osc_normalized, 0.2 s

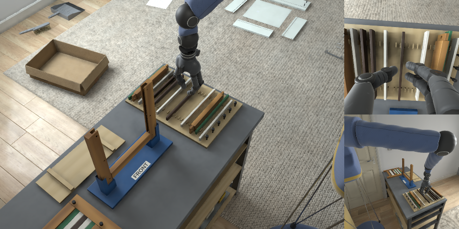R 762 -252 89, 0 0 -100, -99 12 0, 18, tips 0 -21 177, 15 19 178, -15 19 178. Base. Camera 262 712 1189, 33 -55 -76, -87 -49 -2

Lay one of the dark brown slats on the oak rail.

[0.013, 0.038, -0.055, 0.000, 0.000, 0.000, 0.76, 0.000, 0.000, 0.000, 0.000, 0.000, 0.000, 0.000, 0.000, 0.000, 0.000, 0.000, 0.000]
